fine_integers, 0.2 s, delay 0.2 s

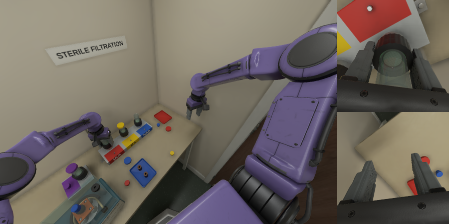R 451 -399 231, 0 0 -100, 8 100 0, 56. L 631 106 80, 0 0 -100, 34 94 0, 55. Base. Camera 122 -41 696, 63 -36 -69, -50 -87 0
45118,-39920,23147,-1256,-31390,-68,5588,63140,10598,8047,5454,30925,16,5493,0,0,0

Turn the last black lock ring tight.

45114,-39960,23123,-1255,-31389,-68,5588,63124,10534,8022,20764,23558,-1,4894,-5,0,-4
